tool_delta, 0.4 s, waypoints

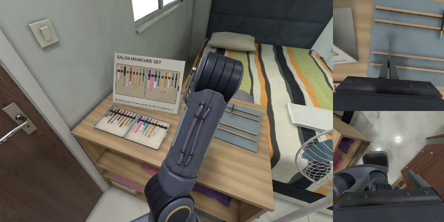R 349 338 -218, 0 100 0, 39 0 -92, 110. L 166 599 601, 12 96 26, 90 0 -43, 5. Base. Head 67 44. Camera 660, 0 70 71, 100 0 0

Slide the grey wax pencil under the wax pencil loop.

R500500500500500500500 L370408465501499497496 B500500500
